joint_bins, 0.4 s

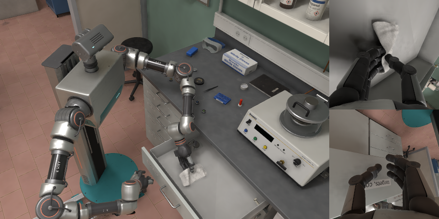R joints 20 68 -51 109 -71 51 11, 391 -220 777, -1 73 -68, -100 -2 0, 10, tips 0 -15 145, 23 13 146, 0 13 146, -23 13 146. L joints 83 10 -108 85 -130 43 58, 602 -90 768, 49 -40 -77, 60 -48 63, 0, tips 0 11 146, 23 1 146, 0 -6 149, -23 0 146. Torso joints 636. Base. Camera 728 -940 2056, -22 68 -70, 95 31 1

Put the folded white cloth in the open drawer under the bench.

128 128 128 128 128 128 128 20 128 128 128 128 128 128 128 128 128 128 128 128 127 132 127 136 125 133 132 0 128 128 128 128 128 128 128 128 128 128 128 128 128 128 128 128
